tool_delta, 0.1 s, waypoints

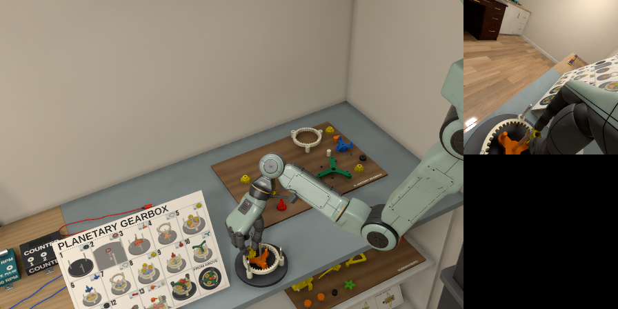R -41 1191 1003, 1 99 -10, -79 -5 -60, 6, tips 19 35 148, 22 67 150, 8 53 80, -13 50 71. Base. Camera 1271, -5 64 77, 100 8 0

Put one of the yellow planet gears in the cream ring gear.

R499499503499499501494t501503499i501496499m500500500r500499501 B500500500
